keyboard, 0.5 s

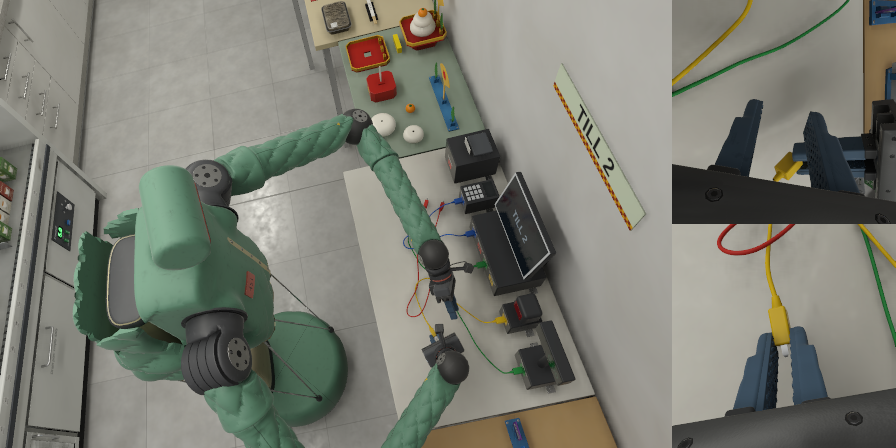R 87 1552 378, -14 79 59, 91 -13 39, 12. L 148 1509 446, 27 73 -63, -21 -59 -78, 34. Base. Camera 2468, -13 88 45, 99 15 0

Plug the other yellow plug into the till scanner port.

R> d11 r20 w2 i19 q16 l14 x12 L> a55 r8 s7 k9 e7 j5
